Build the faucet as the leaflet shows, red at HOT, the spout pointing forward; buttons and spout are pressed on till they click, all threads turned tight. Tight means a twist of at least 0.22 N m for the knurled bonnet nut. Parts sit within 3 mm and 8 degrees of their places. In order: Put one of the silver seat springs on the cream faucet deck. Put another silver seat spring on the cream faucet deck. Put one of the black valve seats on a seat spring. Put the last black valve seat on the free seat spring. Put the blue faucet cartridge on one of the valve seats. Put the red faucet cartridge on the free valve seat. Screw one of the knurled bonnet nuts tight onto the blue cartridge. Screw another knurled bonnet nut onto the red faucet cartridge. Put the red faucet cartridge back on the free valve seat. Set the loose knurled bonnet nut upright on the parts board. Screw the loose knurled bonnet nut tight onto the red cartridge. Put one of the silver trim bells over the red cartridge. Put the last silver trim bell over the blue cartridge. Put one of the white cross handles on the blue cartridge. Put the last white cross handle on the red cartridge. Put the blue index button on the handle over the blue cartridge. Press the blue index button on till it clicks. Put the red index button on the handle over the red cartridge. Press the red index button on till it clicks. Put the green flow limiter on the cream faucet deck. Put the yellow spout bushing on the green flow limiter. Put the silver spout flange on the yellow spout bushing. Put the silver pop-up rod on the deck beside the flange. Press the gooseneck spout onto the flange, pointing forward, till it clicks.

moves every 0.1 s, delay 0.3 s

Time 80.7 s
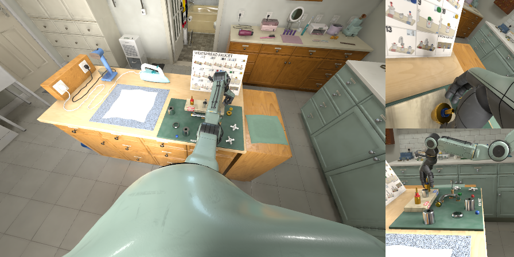C556 R550671421482598491586520546055t515516649i530589650m508589650r487548580e516622326

R510499513t503508500
R515499509t501510499
R518500503t498509499
R519500497t496509499
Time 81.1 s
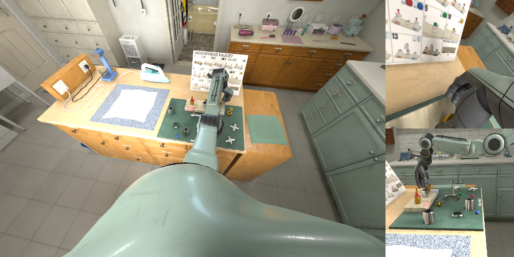C556 R551671427483598490586520546054t524516649i530589650m508589650r487548580e517612331

R516500490t494506499
R512501485t491503499
R506501481t490499500
R499501481t491495500
